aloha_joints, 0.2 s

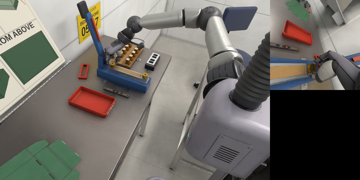R joints 131 66 34 92 -47 -43 -47, 519 -280 79, 1 1 -100, 68 73 1, 11, tips 7 23 104, 14 55 106, 6 38 53, -9 36 47. Torso joints 696. Base. Camera 186 395 645, 21 -69 -69, -92 -38 10
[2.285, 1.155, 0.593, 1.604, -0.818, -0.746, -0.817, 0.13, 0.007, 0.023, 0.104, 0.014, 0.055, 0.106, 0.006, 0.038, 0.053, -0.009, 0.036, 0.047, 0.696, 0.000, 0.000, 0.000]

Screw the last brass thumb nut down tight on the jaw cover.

[2.290, 1.146, 0.586, 1.600, -0.823, -0.750, -0.800, 0.17, 0.007, 0.021, 0.104, 0.015, 0.057, 0.106, 0.006, 0.037, 0.053, -0.009, 0.036, 0.047, 0.696, 0.000, 0.000, 0.000]
